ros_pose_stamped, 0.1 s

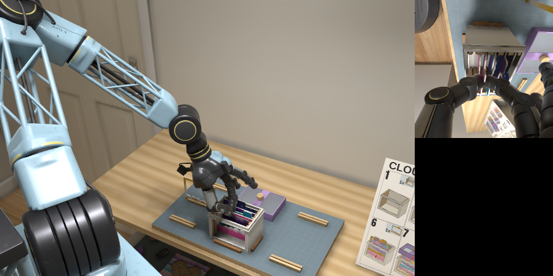R 530 115 938, 24 -31 -92, 93 34 13, 0, tips 0 -10 175, 30 98 175, 0 8 178, -30 98 175. Base. Camera -124 -613 1767, 54 66 -53, 76 -65 -4
pose: {position: {x: 0.5302, y: 0.1154, z: 0.9378}, orientation: {x: 0.572, y: 0.796, z: -0.056, w: 0.190}}
gripper: {position: 0.0000}
thumb: {thumb_x: 0.0000, thumb_y: -0.0104, thumb_z: 0.1750}
index: {index_x: 0.0303, index_y: 0.0984, index_z: 0.1753}
middle: {middle_x: 0.0000, middle_y: 0.0084, middle_z: 0.1776}
ring: {ring_x: -0.0303, ring_y: 0.0984, ring_z: 0.1753}
base: {forward: 0.0000, left: 0.0000, turn_left: 0.000}

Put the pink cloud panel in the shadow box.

pose: {position: {x: 0.5298, y: 0.1148, z: 0.9357}, orientation: {x: 0.573, y: 0.796, z: -0.056, w: 0.190}}
thumb: {thumb_x: 0.0000, thumb_y: -0.0094, thumb_z: 0.1750}
index: {index_x: 0.0303, index_y: 0.0992, index_z: 0.1748}
middle: {middle_x: 0.0000, middle_y: 0.0074, middle_z: 0.1776}
ring: {ring_x: -0.0303, ring_y: 0.0992, ring_z: 0.1748}
base: {forward: 0.0001, left: 0.0000, turn_left: 0.000}
